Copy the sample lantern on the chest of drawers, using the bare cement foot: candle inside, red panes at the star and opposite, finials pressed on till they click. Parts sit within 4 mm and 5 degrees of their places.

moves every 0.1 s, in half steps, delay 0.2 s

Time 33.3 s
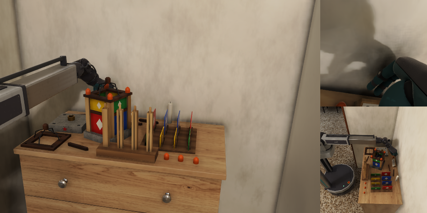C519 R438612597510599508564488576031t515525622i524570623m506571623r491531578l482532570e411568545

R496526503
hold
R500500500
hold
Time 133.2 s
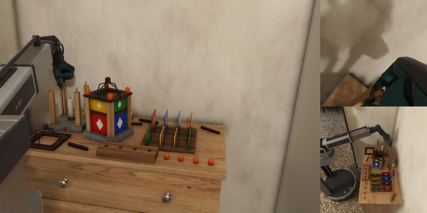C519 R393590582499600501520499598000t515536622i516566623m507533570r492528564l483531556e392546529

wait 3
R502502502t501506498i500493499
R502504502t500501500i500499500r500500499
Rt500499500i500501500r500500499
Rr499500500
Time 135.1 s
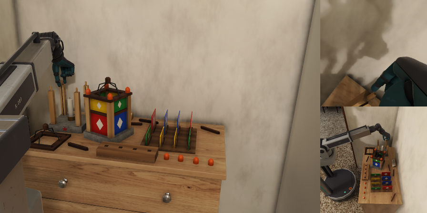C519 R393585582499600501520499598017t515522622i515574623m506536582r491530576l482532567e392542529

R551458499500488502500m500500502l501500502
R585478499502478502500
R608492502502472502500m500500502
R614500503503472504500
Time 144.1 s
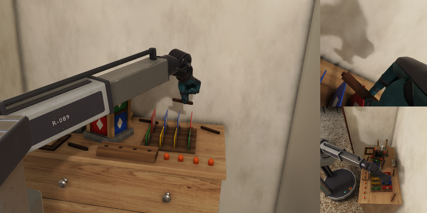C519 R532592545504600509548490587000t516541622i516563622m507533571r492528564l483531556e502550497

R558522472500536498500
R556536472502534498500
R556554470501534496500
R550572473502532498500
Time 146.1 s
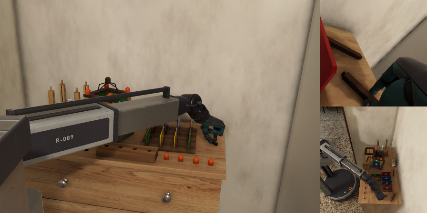C519 R559630530511599507587487548000t515540622i515565623m507533571r492528565l483531556e512583494

Rt500494500i499505501m500500502l501500502
Rt500487500i499506500m500500506r500500505l500500508
Rt500486500i500504500m500500507r500502509l500499508
Rt500487500i500501500m500502510l500500506
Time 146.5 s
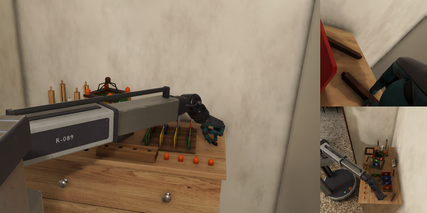C519 R559630530511599507587487547000t515538622i515567623m507533571r492528565l483531557e511583494

Rt499490500i500498500r500501503l500500505
Rm499502506r499501504l500502506
Ri500497500l500501503
Rt499497501m500501503l500501502
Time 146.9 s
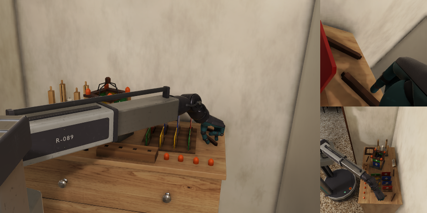C519 R559630530511599507587487548010t516526621i515570623m507533581r492530574l483531564e512583494

Rt499498502i500499500m500501502r500501501l500501502
Rt500499502m500501502
Rt500500502m500501501
Rl500500502
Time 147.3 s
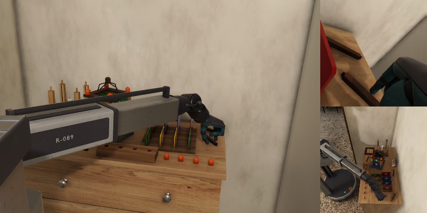C519 R558630530511599507587487548012t515524621i515567623m506535586r491531578l482532569e512583494

Rt499500501
Rt499500500l500500501
Rt499501500
hold
Rt499502500
R500494502
R500478502
R500464502t500501500
R498458502
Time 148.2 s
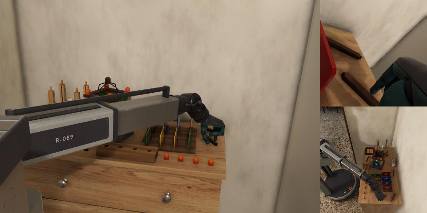C519 R558629530511599506587487548010t515527622i515567623m506536587r491532578l482532570e512582494

R498468502
R498484502
hold
hold
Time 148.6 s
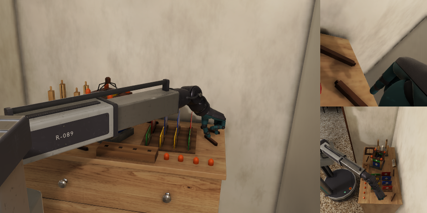C519 R558622530511599507587487548009t514527622i515567623m506536587r491532578l482532570e511576494

hold
Rt501496500i500506500m499502504
Rt500485502i502518500m498513520
Rt500473501i504525499m499536533
Rt500471500i507524498m500556530
Rt501479498i506520496m500548516
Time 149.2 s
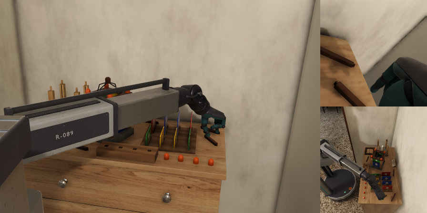C519 R558621530511599507587487548014t515525623i515571623m506537589r491532578l482532570e511575494

Rt500487498i505512497m502531503
Rm501516499
hold
R498496502t500501500i500498501m500498500
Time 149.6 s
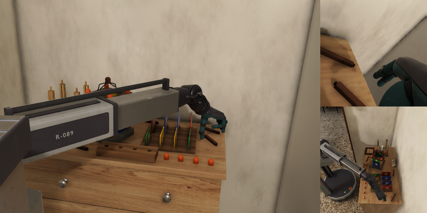C519 R558621530511599507587487548091t515493623i523602620m505597624r491532578l482532570e511575494

R492482512500506502500t500505500i500495502m500492500
R483464521499512504500t500508500i500492502m500489500
R469444534499522506500t500510500i500491503m500489500
R457428544497528509500t500511500i500491502m500489500
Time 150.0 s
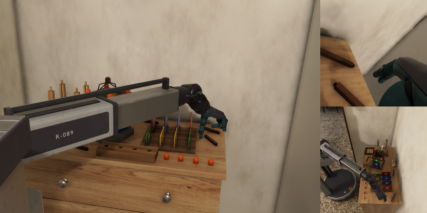C519 R558620531511599507588487546093t515492622i524601620m506599623r491532578l482532570e511574495

R444428550497532509500t500511500i500492502m500489500
R434440554497534507500t500510500i500492501m500489500
R420462554497534507500t500509500i500491500m500489500
R408482554497532507500t500507500i500490500m500489500
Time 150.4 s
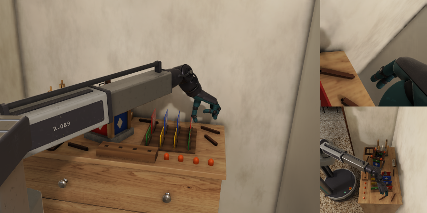C519 R549606539506600504596493529068t515505622i524590623m506585623r491532578l482532570e504561507

R402494554497530505500t500506500i500490500m500489500
R399500552497530505500t500506500i500490500m500494500
R401502550497530505500t500507500i500490500m500496500
R408504544497526505500t500508500
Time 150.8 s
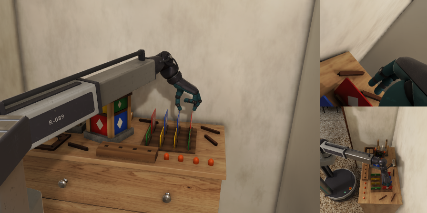C519 R531601550503600501600497505045t515515622i524578623m506571623r491532578l482532570e487555523

R438516531497518505500t500508500i500496500
R470528515t500504500i500498500
R491524506498502502500t500502499m500499499
Rt500503500m501500500
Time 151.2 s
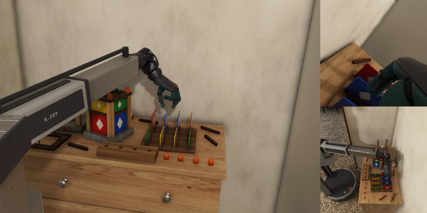C519 R513602558500600499599499486029t515524623i524568623m506567623r491532578l482532570e473556536

hold
Rt500502500
R498502500t500502500i500497500m500498500
R498512500t500505500i500494500m500494500
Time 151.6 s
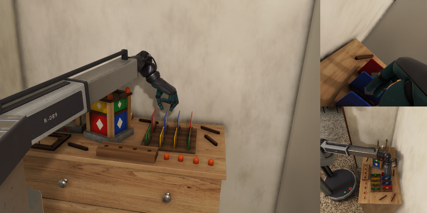C519 R512605559500600499599500486025t515528622i524567623m507567623r491532578l482532570e472558538

R500524502500502500500t500506500i500493499
R500530502t500506500i500494499m500494500
R500528500t500505500i500496499m500494500
R498516500t500504500i500497500m500494500
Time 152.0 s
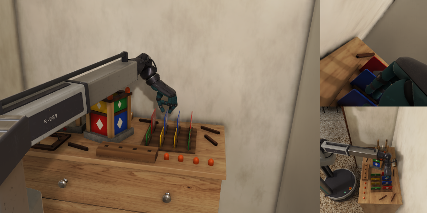C519 R512609559499600499599500485014t515533622i524561623m507562623r491532578l482532570e472560538

Rt500505500i500497500m500494500
Rt500505500i499500500m500494500
Rt500505500i500497500
Rt500500499i500496499m499499499
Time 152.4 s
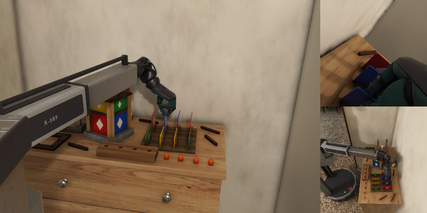C519 R512612559499600499599500485003t515538623i524557622m507555623r491532578l482532570e472564538

hold
Rt500506498i499500500m499495498
Rt501512497i499499500m500494498r500499497l501500499
Rt501516495i499497499m500492497r500499496l501499496
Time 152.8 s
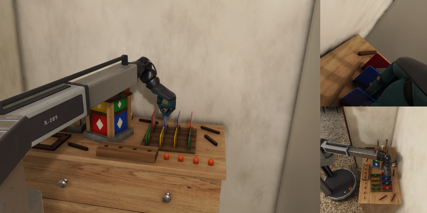C519 R512612559499600499599500485001t515537622i524554621m506554623r491532578l482532570e472564538

Ri499495498m499491496r500499496l502499496
Rr500499496l502499496
Rr500499496l502500496
R500498500r500499496l501499496
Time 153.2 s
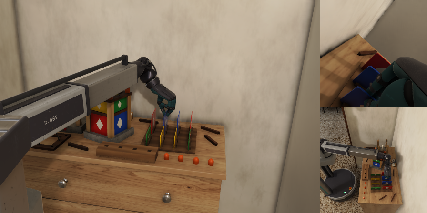C519 R512612559499600499599500485000t515540623i523554621m506554624r492531575l483531566e472564538

R500482500r500499496l501499496
R500462502r500499496l500499496
R496440503r500499496
R492424503r500499496
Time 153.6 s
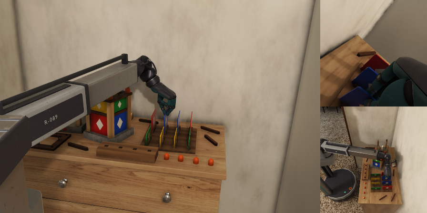C519 R512610559499600499599500485000t515540623i523554621m506554624r492530571l484530562e472562538

R483412505r500500496l500501499
R469402509500498500500
R454404514498496500500r500500496l501501499
R442410518
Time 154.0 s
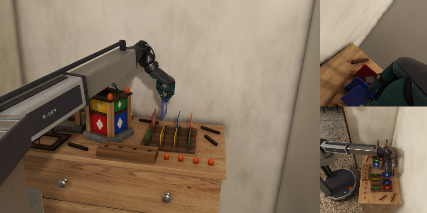C519 R509593559499600499599500485000t515540623i523555621m506553624r492529567l483530558e471549538

R433418522498496500500
R428420521
R426422519498496500500
R424424517498496500500
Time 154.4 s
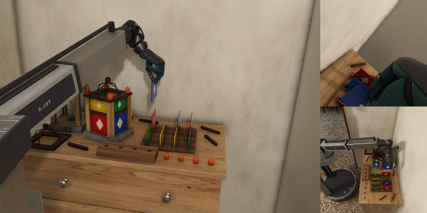C519 R496574563500600498599500488000t515540623i523555621m506553624r492529565l483531556e461532541

R416432519498496500500
R412440517498496500500
R407452516
R401462515498498502500t500513494
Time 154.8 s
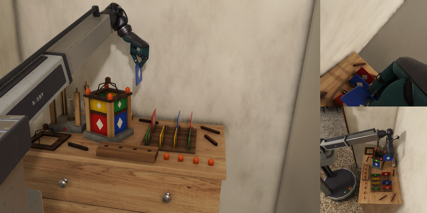C519 R479558567500600497600500490000t515540623i523555621m506553624r492529565l483531556e446518544

R397474514
R394486510499498504500
R392500509497498505500
R394512508
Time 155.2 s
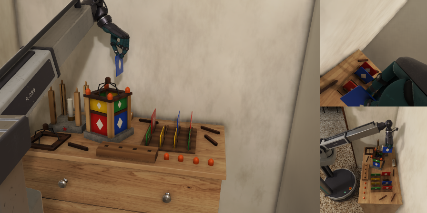C519 R458551569499600496600500492000t515540622i523555621m506553624r492529565l483531556e428511547

R394522508494500503500
R396526508494500503500
R404532507494500503500
R414536505
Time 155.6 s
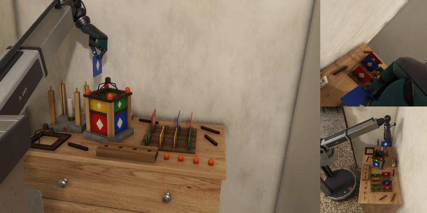C519 R435554570498600493600502492000t515540622i523554621m506553624r492529565l483531556e409512548

R442540504498498502500
R474538502
R494524501498500502500
hold
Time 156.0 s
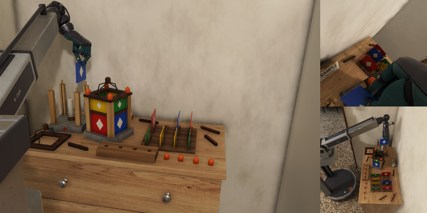C519 R420561571497600492600502493000t515540622i523554621m506553624r492529565l483531556e393518550

hold
R502500502500500502500t499513495
hold
hold
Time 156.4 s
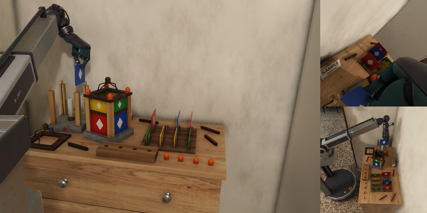C519 R419564571496600491600503493000t515540622i523554621m506553624r492529565l483531556e393521550

R502500500
hold
R504500499
hold
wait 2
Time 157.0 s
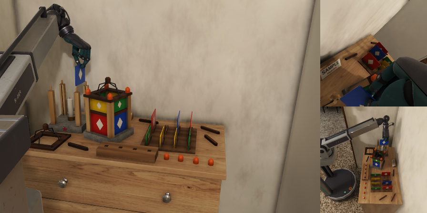C519 R419564571496600491600504493000t515540622i523554621m506553624r492529565l483531556e393521550

R502502500
R502506500498498498500
R500510502
R500510502498498500500
R500510500498498500500
R502508500498496500500
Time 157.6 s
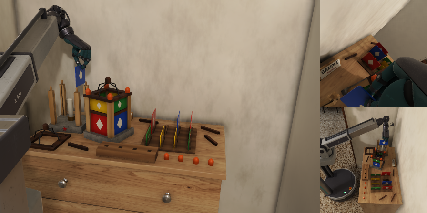C519 R419565571496599490600503494000t515540622i523554621m506553624r492529565l483531556e393522550

R500508502
R500510502498498500500
R500510500
R502510500
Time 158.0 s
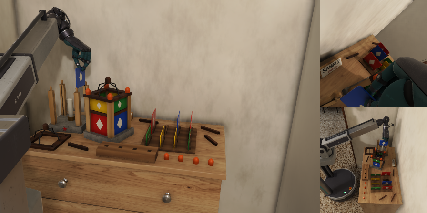C519 R419567571496599489600503496000t515540622i523554621m506553624r492529565l483531556e393524550

R504508499
R508506501
R511504502498498500500
R505504507
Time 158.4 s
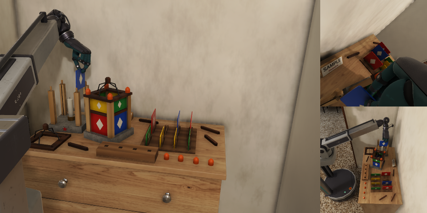C519 R419569571497599488600503496000t515540622i523554621m506553624r492529565l483531556e393526550

R501504508502496500500
R498504502506496499500
R497504496508500499500
R497504494506508499500
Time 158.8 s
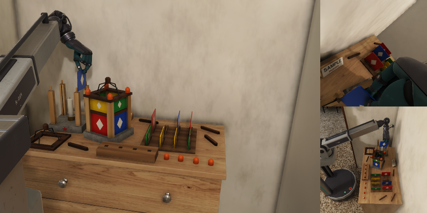C519 R420570572497599488600503498000t515540622i523554621m506553624r492529565l483531556e394526551

R499504494506510499500
R501504492506502499500
R501502492506496499500
R501500496
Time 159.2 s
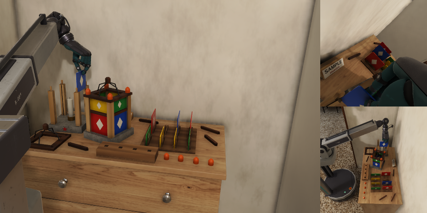C519 R419571571497600493600502495000t514540622i523554621m506553624r492529565l483531556e393527548

hold
hold
R502516500
R502532500
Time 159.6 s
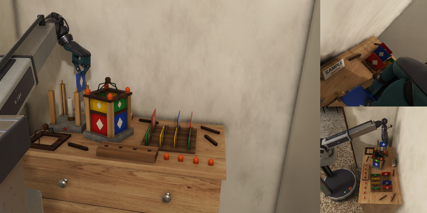C519 R419571570498600496600502496000t515540622i523554621m506553624r492529565l483531556e393528545

R502546502502500500500
R502552502
R502558500
R500562500t499512495i499494498
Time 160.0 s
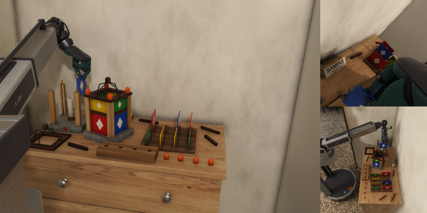C519 R419577570498600496600502496000t515540622i523554621m506553624r492529565l483531556e393533545

R500564500
R502564500
R502564502
R502562502
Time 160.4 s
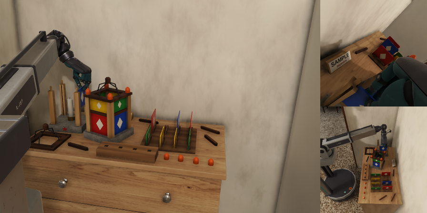C519 R419590570498600496600502496000t514540622i523554621m506553624r492529565l483531556e393545544

R500554500
R500542500
R502522500
R502506500
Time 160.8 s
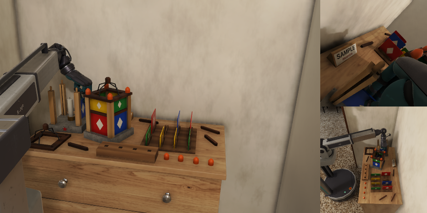C519 R419602570498600496600502496000t514540622i523554621m506552624r492529565l483531556e393556544

hold
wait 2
R502502502t499509497i499496499m500494498
R502504502t500503499i500499500m500498499r500500499
Rt500499500i500501500m500501500r500500499l500500499
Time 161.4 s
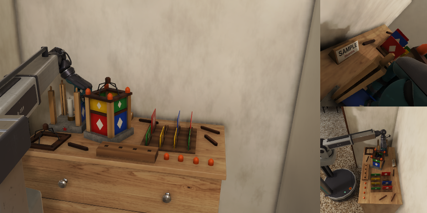C519 R419606570498600496600502496000t514540622i523554621m506553624r492529565l483531556e393559544

R500504500i500502500r499500500l499500500
Rm500501500r499500500l500500501
Rt500499500m500501500r501500500l501500501
Rt500497500i500503500m500503500r501500500l501500500
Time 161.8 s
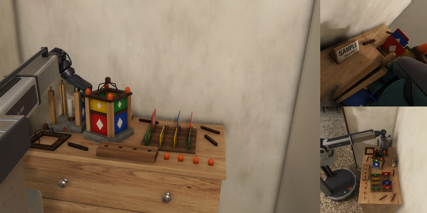C519 R419607570498600496600502496002t514538623i523556621m506554624r492529565l483531556e393559544

Rt500493499i501508501m500508499r500500503l500500502
Ri501510501m500509499r499501505l500500505
Rt500497499i500508501m500506499r499501505l499501510
R502498502t501499500i500505501l500500506
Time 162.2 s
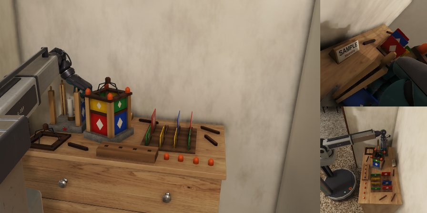C519 R419607570498600496600502496012t514534622i524561622m506560623r492529567l483531557e393559544

R502484502t501496500i500506501m500504500r500501503l500500503
R502466502r500501503l500500505
R500454500i500502500r500501503
R500450500i500499500r500501503
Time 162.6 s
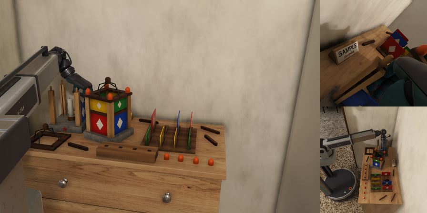C519 R419605570498600496600502496023t515530622i524570623m506565623r492530573l482531564e393558544

R502450500i500498500r500501503l500501502
R502450502i500498500l500501502
R502450502i500497500
R500448502l500501502
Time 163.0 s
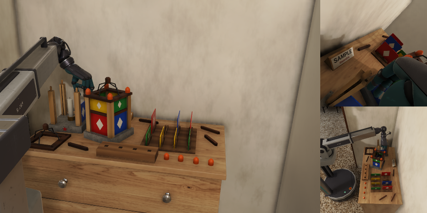C519 R419595570498600496600502496025t515528622i524570623m506567623r492531577l482531568e393549544

R502448500
R502450500
R500446498
R495442493
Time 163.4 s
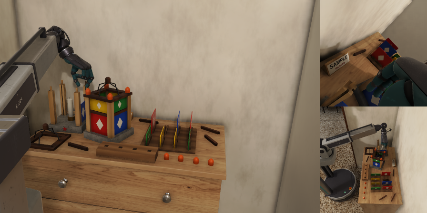C519 R419583570498600497600502496024t515528622i524567623m506567623r492532578l482532570e393540545

R479448473502506500500
R464462454502510500500
R462478454502510498500
R472490466
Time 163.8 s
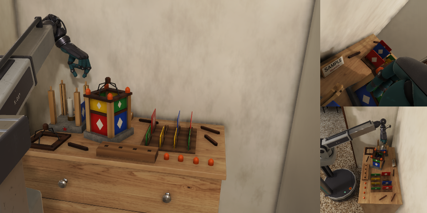C519 R416572566498600498600502494024t515528622i524567623m506567623r492532578l482532571e391530542

R487496482500504500500
hold
hold
hold
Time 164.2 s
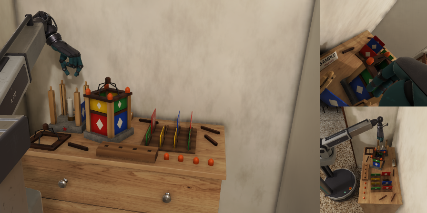C519 R411570559499600499599501489024t515528622i524567623m506567623r492532578l482532571e385527536

hold
hold
B500495500
B501486500
B501476500
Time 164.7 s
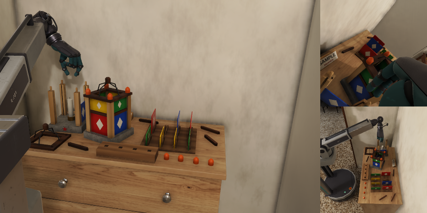C519 R411570560499600498599501489024t515528622i524567623m506567623r492532578l482532571e385527536

B502466501
B502457501
B502449501
B503442501
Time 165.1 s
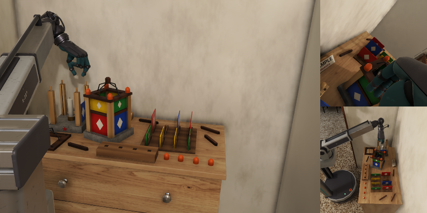C519 R420570560499600498599501489024t515528622i524567623m506567623r492532578l482532571e395527537

B503437501
B503433501
B503430501
B504431501
